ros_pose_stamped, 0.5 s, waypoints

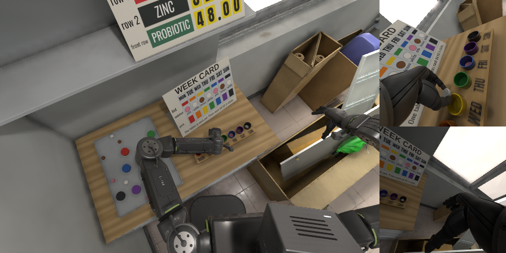R 419 -315 371, 0 0 -100, 100 0 0, 81, tips 13 -10 103, 18 89 104, 3 90 105, -11 90 102, -24 88 86. L 494 35 69, 0 1 -100, -98 22 0, 8, tips 13 -25 104, 14 -54 105, 5 -37 53, -8 -35 48, -18 -34 44. Base. Camera 174 173 1009, 39 0 -92, -6 -100 -3
right_pose: {position: {x: 0.4194, y: -0.3152, z: 0.3715}, orientation: {x: -0.708, y: -0.707, z: 0.001, w: 0.001}}
right_gripper: {position: 0.0806}
right_thumb: {thumb_x: 0.0126, thumb_y: -0.0104, thumb_z: 0.1033}
right_index: {index_x: 0.0177, index_y: 0.0890, index_z: 0.1043}
right_middle: {middle_x: 0.0033, middle_y: 0.0896, middle_z: 0.1053}
right_ring: {ring_x: -0.0105, ring_y: 0.0899, ring_z: 0.1022}
right_little: {little_x: -0.0237, little_y: 0.0879, little_z: 0.0858}
left_pose: {position: {x: 0.4940, y: 0.0351, z: 0.0689}, orientation: {x: -0.626, y: 0.780, z: 0.004, w: 0.001}}
left_gripper: {position: 0.0080}
left_thumb: {thumb_x: 0.0130, thumb_y: -0.0249, thumb_z: 0.1040}
left_index: {index_x: 0.0137, index_y: -0.0536, index_z: 0.1045}
left_middle: {middle_x: 0.0055, middle_y: -0.0374, middle_z: 0.0531}
left_ring: {ring_x: -0.0083, ring_y: -0.0345, ring_z: 0.0479}
left_little: {little_x: -0.0182, little_y: -0.0340, little_z: 0.0435}
base: {forward: 0.0000, left: 0.0000, turn_left: 0.000}

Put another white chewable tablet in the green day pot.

right_pose: {position: {x: 0.4193, y: -0.3152, z: 0.3715}, orientation: {x: -0.708, y: -0.707, z: 0.001, w: 0.001}}
right_thumb: {thumb_x: 0.0125, thumb_y: -0.0103, thumb_z: 0.1033}
right_index: {index_x: 0.0178, index_y: 0.0890, index_z: 0.1043}
left_pose: {position: {x: 0.4991, y: -0.0133, z: 0.0644}, orientation: {x: -0.595, y: 0.804, z: -0.002, w: 0.000}}
left_gripper: {position: 0.0000}
left_thumb: {thumb_x: 0.0150, thumb_y: -0.0359, thumb_z: 0.1010}
left_index: {index_x: 0.0149, index_y: -0.0445, index_z: 0.1018}
left_middle: {middle_x: 0.0054, middle_y: -0.0374, middle_z: 0.0530}
left_ring: {ring_x: -0.0083, ring_y: -0.0355, ring_z: 0.0469}
left_little: {little_x: -0.0182, little_y: -0.0350, little_z: 0.0425}
base: {forward: 0.0001, left: 0.0001, turn_left: -0.001}
